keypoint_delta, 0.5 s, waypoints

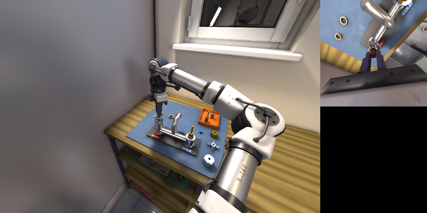R -7 366 474, 0 100 0, 30 0 -95, 16. Base. Camera 527, 0 58 82, 100 0 0

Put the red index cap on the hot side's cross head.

R501516500504501484494501515 B500500500
